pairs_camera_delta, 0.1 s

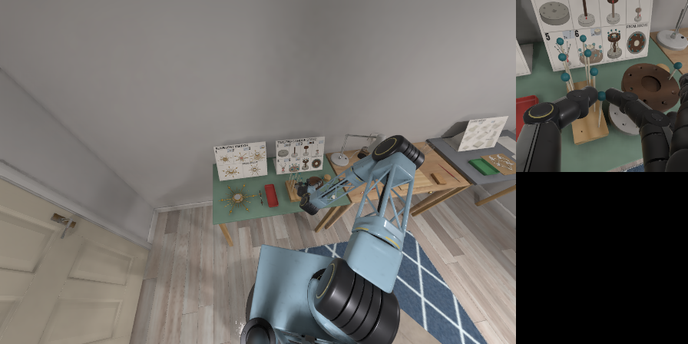R 322 85 1206, 13 -36 92, 99 12 -9, 8, tips 0 -17 175, 30 107 170, 0 14 178, -30 108 170. Base. Camera 2012, 0 -61 -79

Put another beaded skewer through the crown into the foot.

position x=+0 y=-3 z=-5 grip=-8 thumb thumb_x=+0 thumb_y=+12 thumb_z=-5 index index_x=+0 index_y=-4 index_z=+2 middle middle_x=+0 middle_y=-20 middle_z=-9 ring ring_x=+0 ring_y=-4 ring_z=+2 | base forward=+0 left=+0 turn_left=+0.0
